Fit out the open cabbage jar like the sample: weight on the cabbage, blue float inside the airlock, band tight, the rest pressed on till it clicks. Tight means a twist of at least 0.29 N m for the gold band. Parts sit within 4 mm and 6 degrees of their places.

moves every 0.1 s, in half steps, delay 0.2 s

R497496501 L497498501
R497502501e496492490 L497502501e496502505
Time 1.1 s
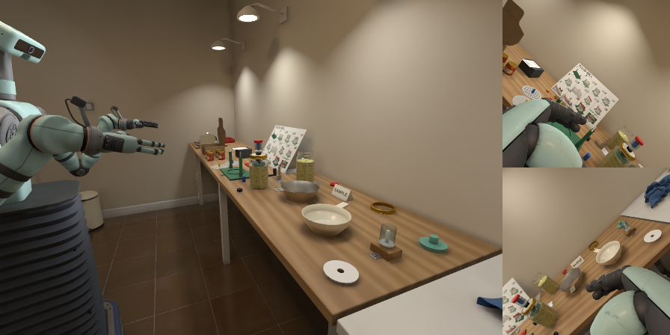C515 R422522409514513598594531483081t513490603i518589604m503590605e341556345 L369520554586509449450488414081t513510603i518411604m503411605e274573549

R497516501e486480472 L497516501e490510513
R500530500e484482465 L499532502e489524521
R500542500e485492468 L499544502e490534524
R499552502499500502500e484500476 L500552500499500502500e488542519
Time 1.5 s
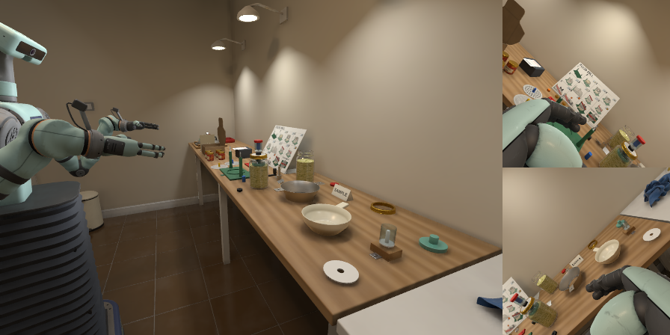C515 R423527409514513598593531483081t513490603i518589604m503590605e339553341 L369525554586510449450488414081t513510603i518411604m503411605e272575552

R499548502e487508484 L500550500e489540515
R497538501e491512490 L497540501e494538515
R496534500e492516492 L496534500e497538518
R496534500e493518495 L496532498e500538520
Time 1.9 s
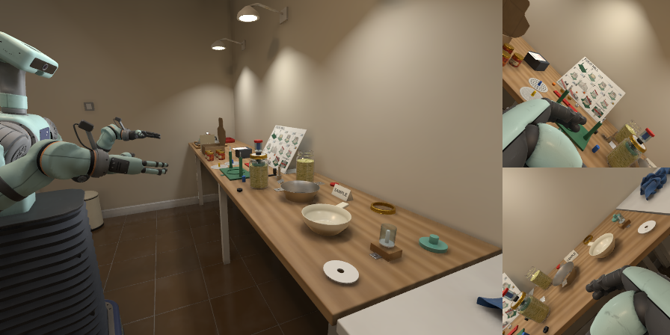C515 R423538409514513598593532483081t513490603i518589604m503590605e336555337 L369537554586510449451487414081t513510603i518411604m503411605e270584555

R498534499e495518496 L498536499e500538520
R498536499e493518497 L498538499e499538519
R496534500e492518499 L496534500e498536521
R496530500501500498500e492516499 L496528500e497530527
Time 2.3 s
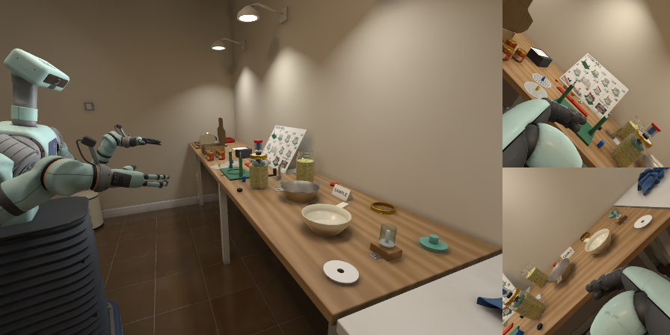C515 R423547409513514598593532483081t513490603i518589604m503590605e334558336 L369545554586510449451487414081t513510603i518411604m503411605e270593559

R494520498e494512500 L496518498501500498500e484502554
R494506498501500498500e494502498 L496508498e481486551
R496496498e496494498 Le491490522
R496494498e499494497
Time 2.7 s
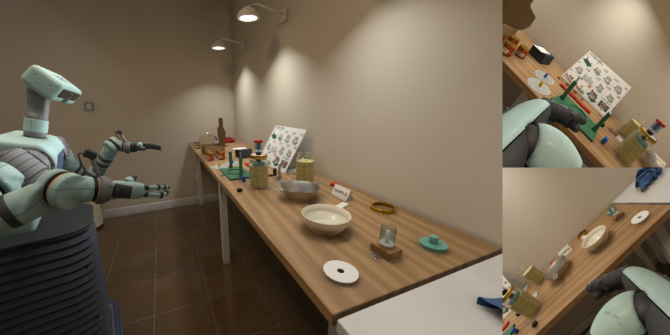C515 R423552409514513598593531483081t513490603i518589604m503590605e332561335 L369551554586510449451488414081t513510603i518411604m503411605e267594569

hold
hold
hold
Rm500498500
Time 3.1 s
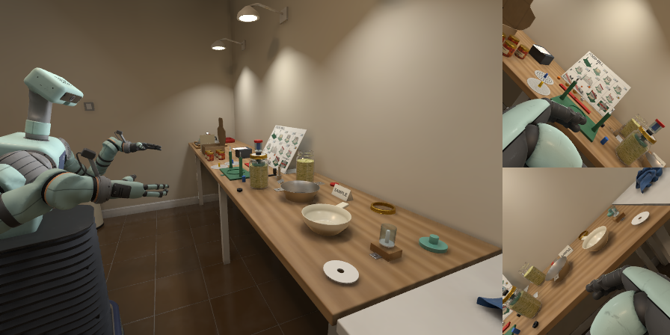C515 R422551409514513598593531483081t513490603i518589604m503590605e332560335 L369550554586510449451488414081t513510603i518411604m503411605e267594569

Ri498500500m500483498
Ri496500500m500460486
Ri495500500m501452466
Rm502464461
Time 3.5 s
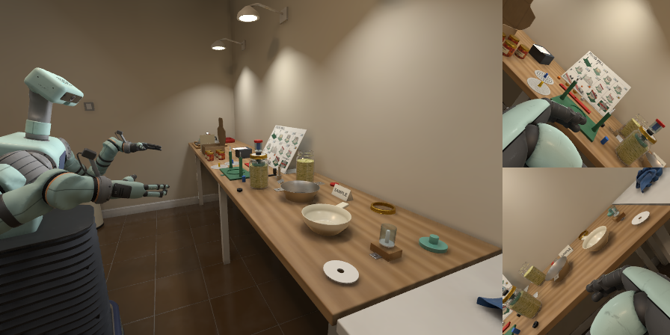C515 R422551409514513598593531483078t513490603i516589604m503572603e332560335 L369550554586510449451488414081t513510603i518411604m503411605e267594569

Rm502484470
hold
Rm500499495
hold
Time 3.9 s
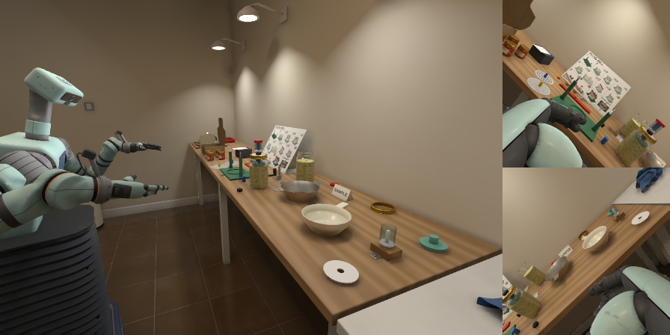C515 R422551409514513598593531483060t513489603i513587604m505537564e332560335 L369550554586510449451488414081t513510603i518411604m503411605e267594569

L498496499501502498500
L504488495509502495500
L511474489519504491500
L518460482530508484500e525486513
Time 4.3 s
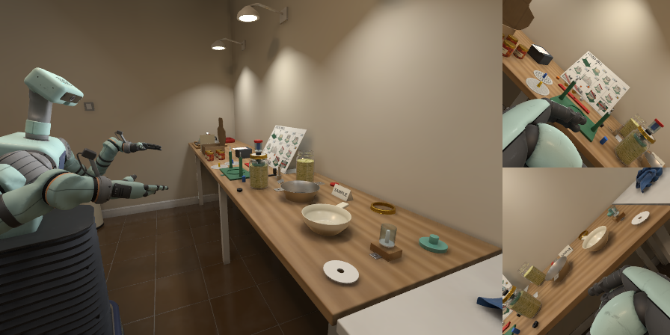C515 R422551409514513598593531483060t513489603i513587604m505536563e332560335 L370549554585510449450491414081t513510603i518411604m503411605e268594569

L525448476544510477500e532480518
L527434466555510471500e544478520
L527422455569510464500e553474524
L528412444581508456500e561464525
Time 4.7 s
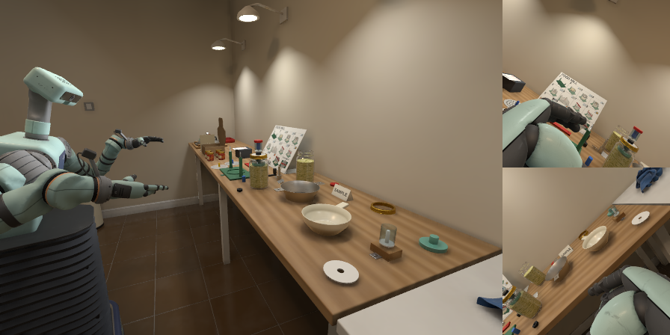C515 R422551409514513598593531483060t513489603i513587604m505536563e332560335 L375539548584513447445527421081t513510603i518411604m503411605e275590573

L525406430592506450500e565454527
L518402416604502442500e568444524
L508404404615498431500e568436524
L497410393622494421500e569426522
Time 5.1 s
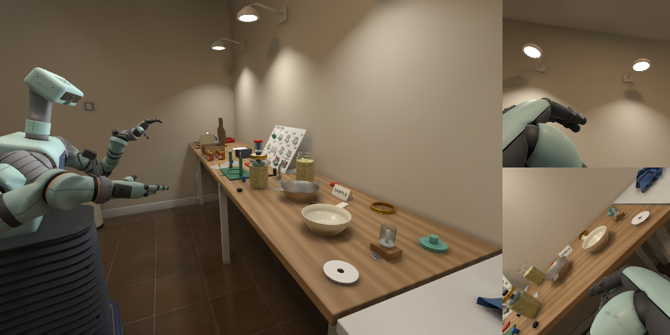C515 R423551409514513598593531483060t513489603i513587604m505536563e332560335 L381519533588517455465587465081t513510603i518411604m503411605e290580579

L488420384628490411500e568414520
L479436379630486401500
L472458376632486391500
L466480380634490382500
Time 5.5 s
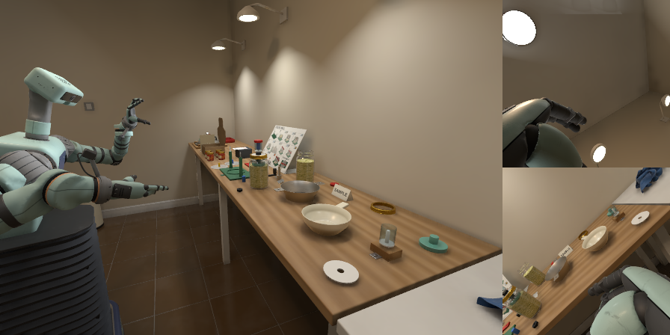C515 R423552409514513598593531483060t513489603i513587604m505536563e332560335 L380501509595491469526579556081t513510603i518411604m503410605e305561583

L467504393634494376500e536384498
L472528410631500373500e525382493
L479544435630508375500e515382485
L491554464628516380500e503386482
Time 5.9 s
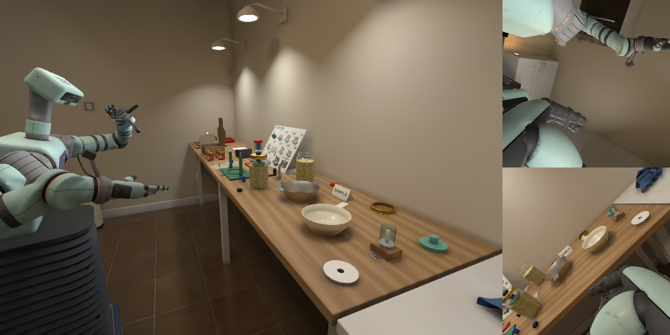C515 R423552409514513598593531483060t513489603i513587604m505536563e332560335 L373501484566452442542460581081t513510603i518411604m503410605e313536583

L502558496626522390500e492388477
L511552526625526403500e484396476
L519538553622526416500e477404473
L521522574617524432500e471410471
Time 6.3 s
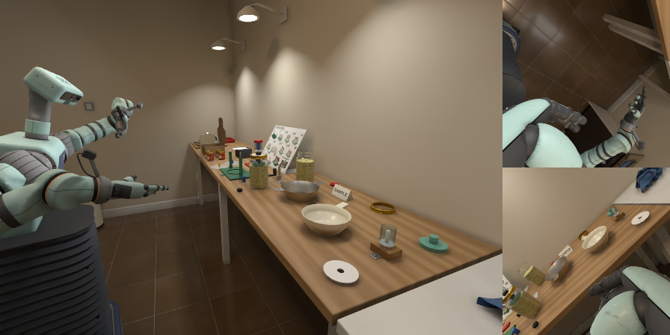C515 R422552409514513598593531483060t513489603i513587604m505536563e332560335 L372515481524492403480402503081t513510603i518411604m503410605e312513579

L519504588611522447500e469422470
L515484595601518460500
L508474594590512472500
L500464589579506481500
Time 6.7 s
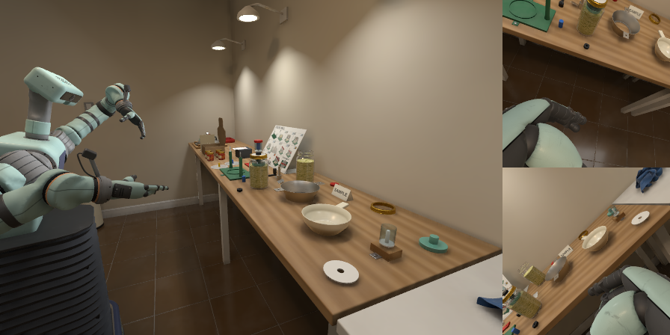C515 R423552409514513598593531483060t513489603i513587604m505536563e332560335 L377519500518561423439445442081t513510603i518411604m503410605e304496573

L495460580568504487500
L489460567555502493500
L488464556543498496500
L488470540531498498500e486486492
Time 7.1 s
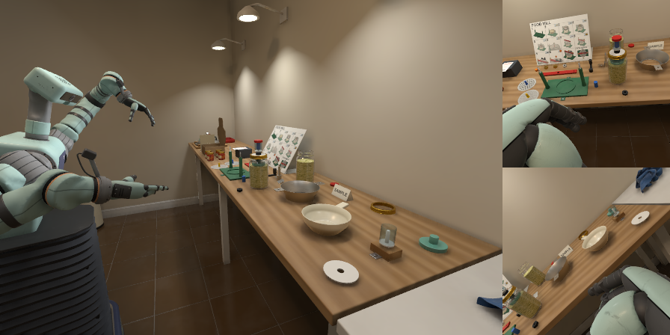C515 R422552409514513598593531483060t513489603i513587604m505536563e332560335 L377512519524589462433487427081t513510603i518411604m503410605e296486568

L490480524520500500500e495494496
L495490513509500499500
hold
hold
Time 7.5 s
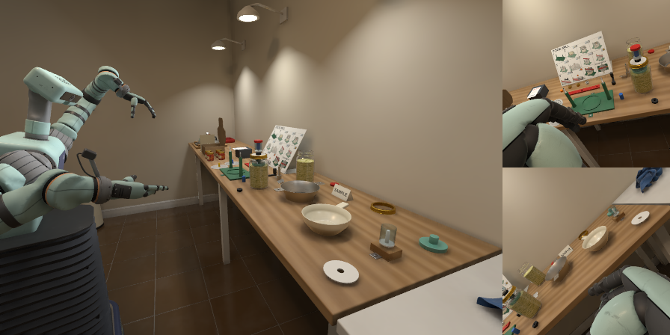C515 R423552409514513598593531483060t513489603i513587604m505536563e332560335 L376508526525594477433499425081t513510603i518411604m503410605e294484567

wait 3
L494496500
hold
L496496500
hold
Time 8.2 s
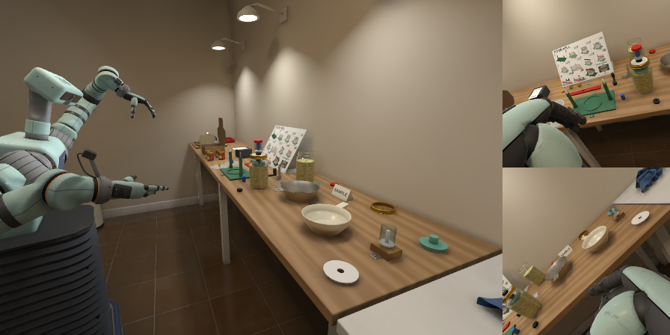C515 R423552409514513598593531483060t513489603i513587604m505536563e332560335 L375508526525594477433500425081t513510603i518411604m503410605e294484567

hold
L491504522500494500500
L485512546501486498500
L480520568501480498500
L478524584500476500500
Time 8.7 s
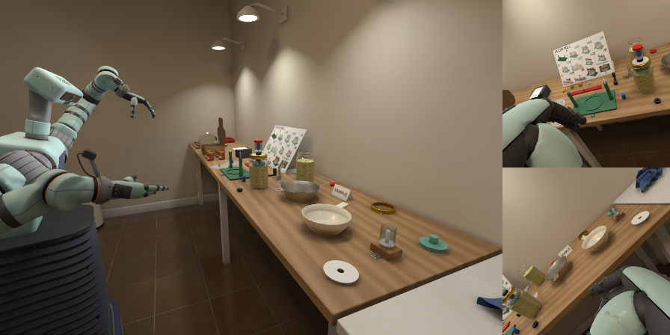C515 R423552409514513598593531483060t513489603i513587604m505536563e332560335 L375509529526594478436500423081t513510603i518411604m503410605e291485569

L475528591500476500500
L474530593502478501500
L474528593502476501500
L476528594500474500500
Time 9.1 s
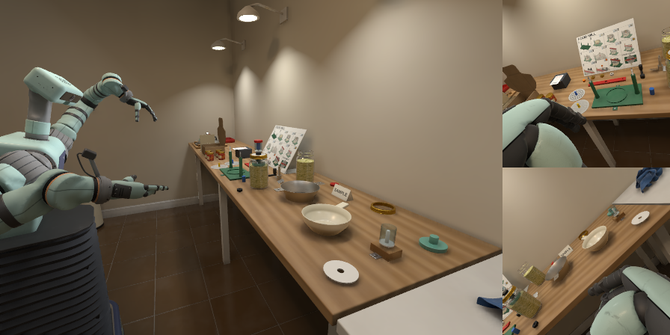C515 R422552409514513598593531483060t513489603i513587604m505536563e332560335 L370515547530594483450500413081t513510603i518411604m503410605e282492575

L477528592500476500500
L475528591502478501500
L476528588502476501500
L479526582502476501500
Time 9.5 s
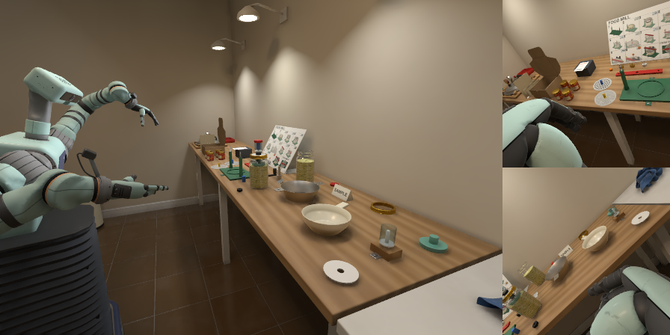C515 R422552409514513598593531483060t513489603i513587604m505536563e332560335 L366522568533594488466500406081t513510603i518411604m503410605e274499579

L483518562502480501500
L487510542500488500500
L493504521501494498500
hold
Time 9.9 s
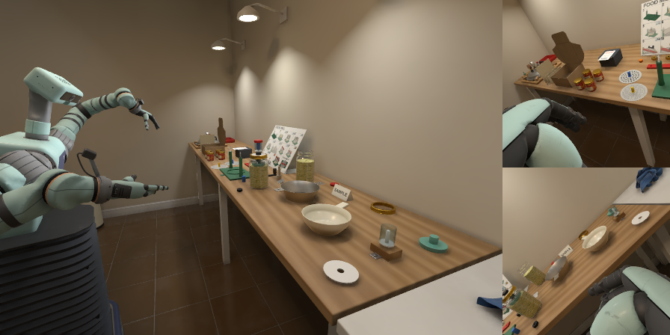C515 R422552409514513598593531483060t513489603i513587604m505536563e332560335 L362527584533594494481500402081t513510603i518411604m503410605e270502580

hold
hold
hold
hold
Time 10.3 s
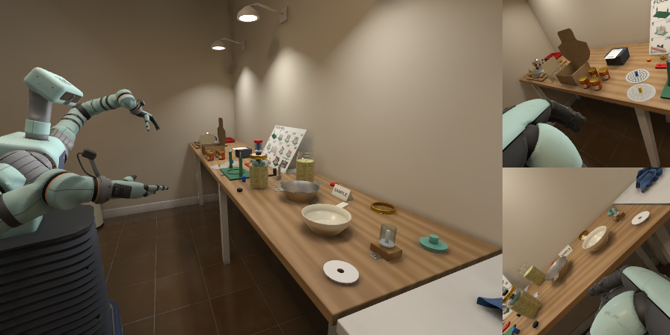C515 R422552409514513598593531483060t513489603i513587604m505536563e332560335 L361528586534594495483501402081t513510603i518411604m503410605e270503580

hold
L498496499
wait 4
R499500502497498497500
R501502507492498492500
R505504513487496490500
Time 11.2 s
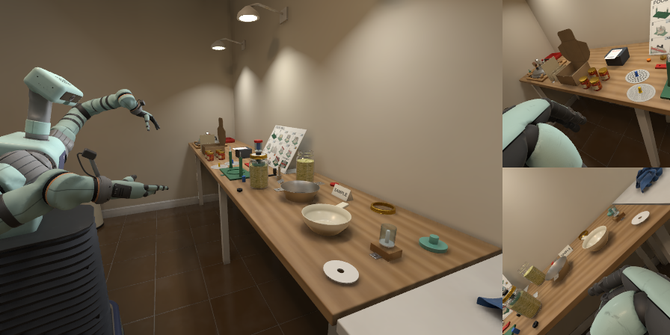C515 R423552409513514598594530483060t513489603i513587604m505536563e332560335 L361528586534594495483501402081t513510603i518411604m503410605e270503580

R509506519482494486500
R512508522476494479500
R513508527470492472500
R515508532466490468500e543482501
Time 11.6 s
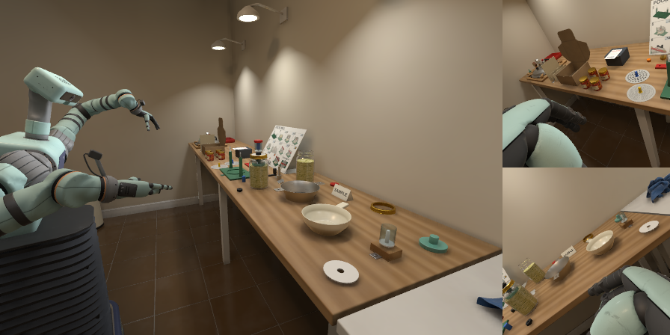C515 R425554413512526596597517483060t513489603i513587604m505536563e337559335 L362528586534594495483501402081t513510603i518411604m503410605e270503580

R516508539462486462500e551474502
R516506544458484456500e553476503
R516502550454482448500e560484508 Le503496497
R517494559454478440500e561488510
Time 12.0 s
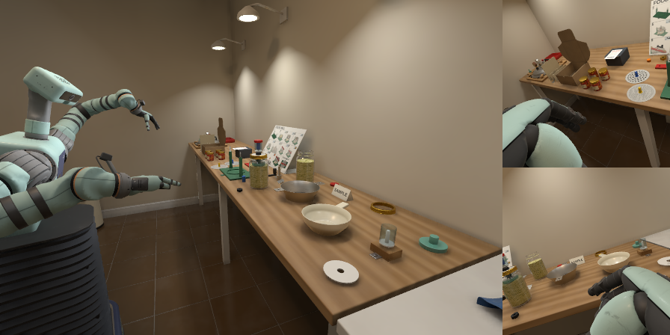C515 R429558421513549586599485493060t513489603i513587604m505536563e347555335 L361528586534594495483501402081t513510603i518411604m503410605e270503580

R512486564454472429500e565486516
R508474575457468417500e568496520
R501458585464464405500e572514530
R490442591473460400500e570522534
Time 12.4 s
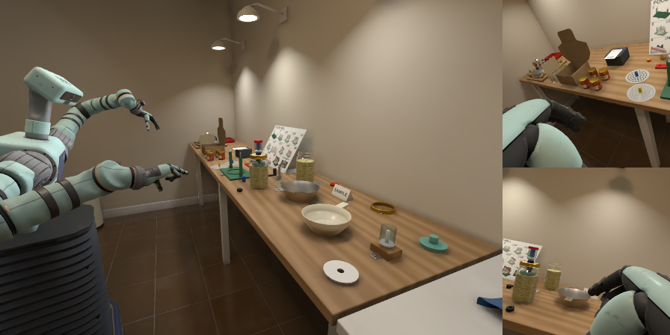C515 R433556436529565570576440525060t513489603i513587604m505536563e362553339 L361528586534594495483501401081t513510603i518411604m503410605e270502580

R476434590480462398500
R463432589487464397500
R450432588488464393500
R438434587491464388500
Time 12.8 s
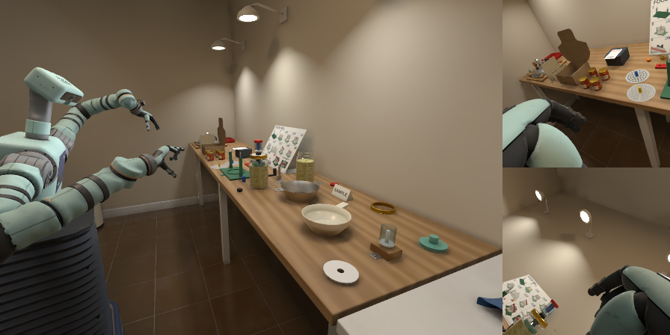C515 R430542456554545571504414551060t513489603i513587604m505536563e377558347 L362528586534594495483501402081t513510603i518411604m503410605e270502580

R425438586495464383500
R413446583496466379500
R406456575500468376500
R401468567500466374500
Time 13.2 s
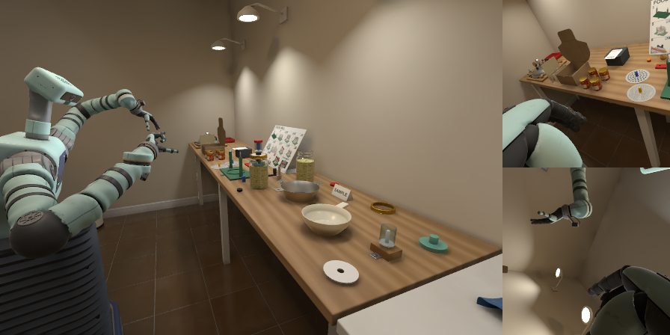C515 R414528475554499584426451547060t513489603i513587604m505536563e392559360 L362528586534594495483501401081t513510603i518411604m503410605e270502580

R399482560503466373500
R403496551506464372500e554450568
R411510543506462372500e547438563
R425520534504462376500e538432559
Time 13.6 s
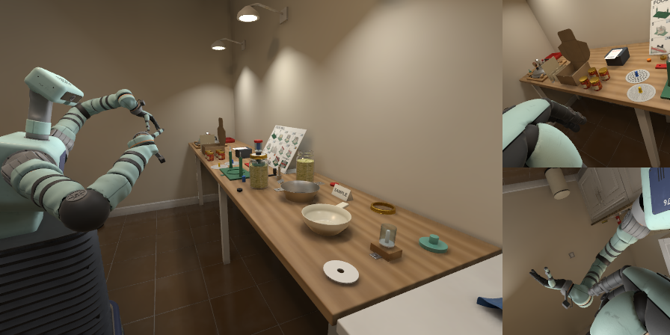C515 R392524489510462592410537525060t513489603i513587604m505536563e404550373 L361528586534594495483501401081t513510603i518411604m503410605e270502580

R442528526504462380500e529430555
R458534517502460382500e522426552
R478534510498462386500e513422547
R498532504495464392500e504422536
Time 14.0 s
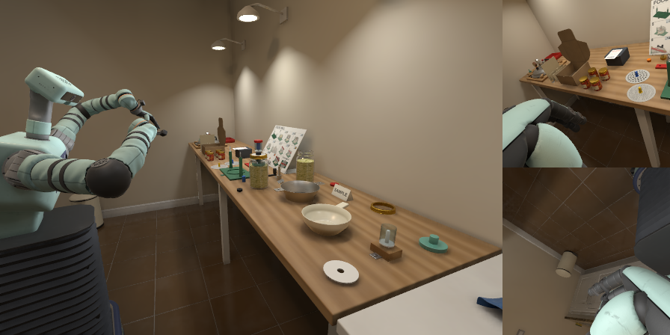C515 R377531495452478585472596509060t513489603i513587604m505536563e411535385 L361528586534594495483501401081t513510603i518411604m503410605e270502580

R516526498493466397500e497424533
R528516494491468403500e490428528
R538506492486472410500e488430523
R548496488485478416500e482434516
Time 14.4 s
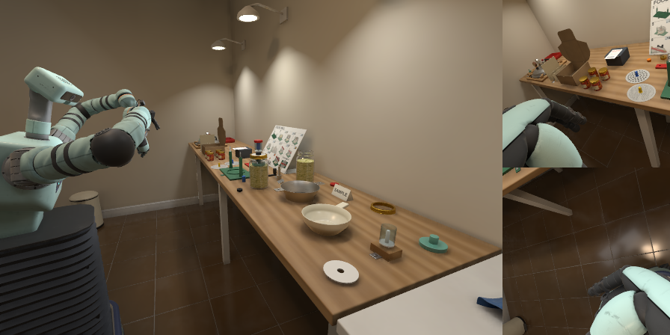C515 R380539495433530568546588507060t513489603i513587604m505536563e410518391 L361528586534594495483501402081t513510603i518411604m503410605e270502580

R552486485484480424500e479440513
R549478481481484431500e478444510
R547470481482488438500e477450508
R544466482484492446500e479456504
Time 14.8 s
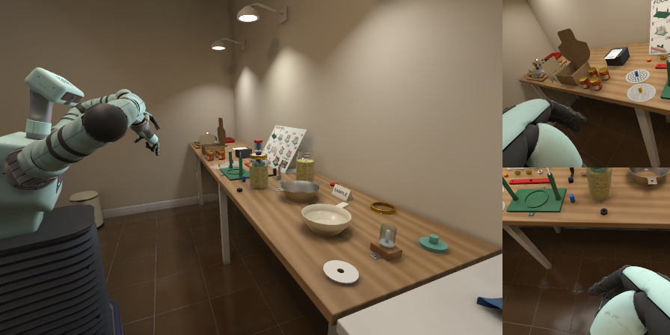C515 R392539491454572552587549509060t513489603i513587604m505536563e406505394 L361528586534594495483501402081t513510603i518411604m503410605e270502580

R538466481485496453500e481464505
R532466481486496460500e481470503
R527470483488498467500e484476502
R521472485490500472500 L499496497
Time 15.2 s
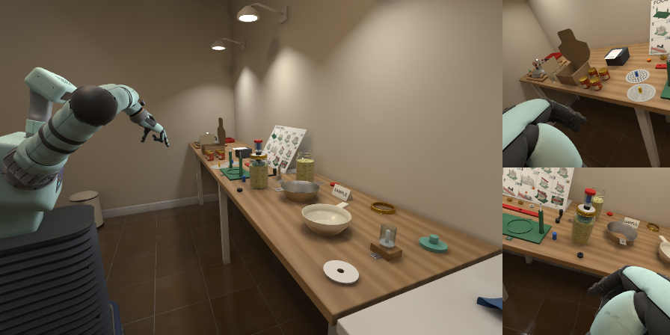C515 R402533487481590540598516510060t513489603i513587604m505536563e401496394 L361528586534594494483500402081t513510603i518411604m503410605e270502580

R516478487491500479500
R508484490495500487500
R502490494
hold
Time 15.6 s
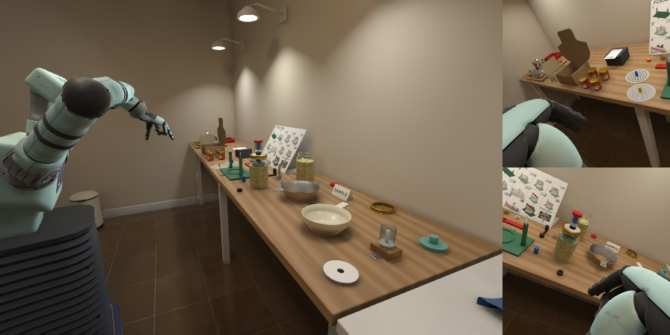C515 R406528484496594534600501509060t513489603i513587604m505536563e398493393 L361528586534594494483500402081t513510603i518411604m503410605e270502580

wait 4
R497496497
hold
R497496497
hold
hold
B501500500
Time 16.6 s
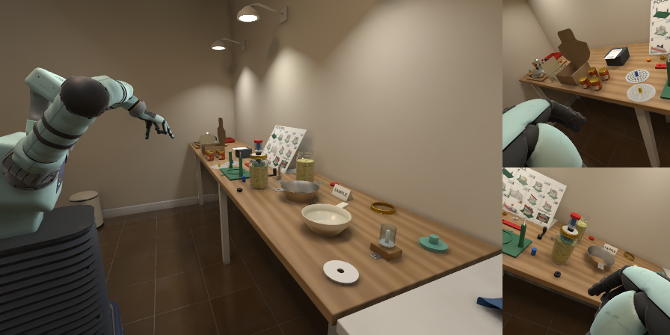C515 R406528484497594534600500509060t513489603i513587604m505536563e398493393 L361528586534594494483500402081t513510603i518411604m503410605e270502580

B505499499
B511499497
B518498496
B525497495
B532496493
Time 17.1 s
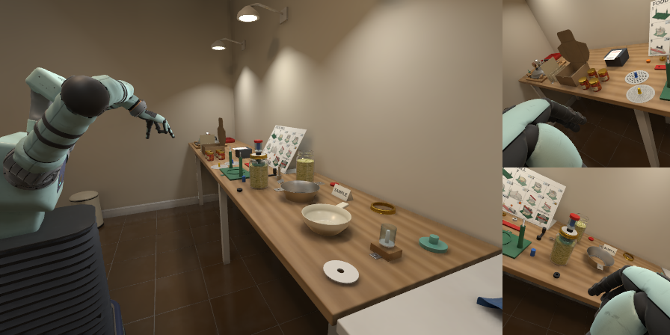C515 R409527484497594534600500509060t513489603i513587604m505536563e402493394 L365527587534594494482501402081t513510603i518411604m503410605e275502582

B538496492
B543495491
B548495490
B552494489
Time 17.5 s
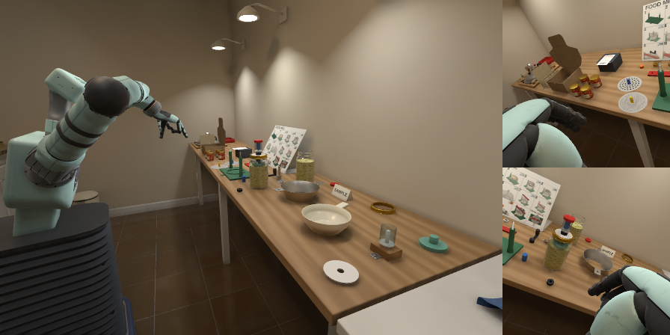C515 R424528488497594534600500507060t513489603i513587604m505536563e416493398 L382528592534594494480500402081t513510603i518411604m503410605e293502589

B556493488
B560493487
B562493486
B564492486
